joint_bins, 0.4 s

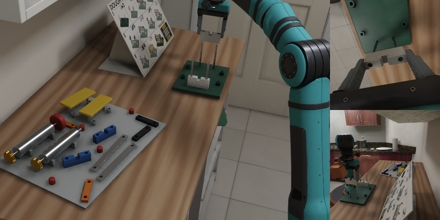R joints 40 17 69 0 94 36, 649 -494 167, 0 1 -100, 97 24 0, 78. Camera 91 934 807, 38 -74 -55, -87 -49 6

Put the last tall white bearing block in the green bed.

128 126 133 127 122 128 157
